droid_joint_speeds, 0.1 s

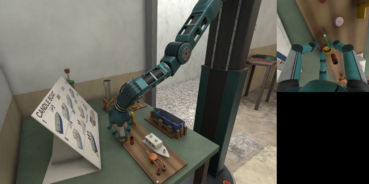R joints -1 37 34 -42 -53 -110, 581 -59 27, -5 -4 -100, -64 77 0, 30, tips 0 -22 152, 20 12 152, -20 12 152. Torso joints 796. Base. Camera 811 435 460, -52 -77 -38, -82 57 -3

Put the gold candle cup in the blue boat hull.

[0.00, -0.24, 0.74, 0.22, -0.38, -0.39, 0.82, 0.000, 0.000, 0.000, 0.000, 0.000, 0.000, 0.000, 0.000, 0.000, 0.000, 0.000, 0.000, 0.00]
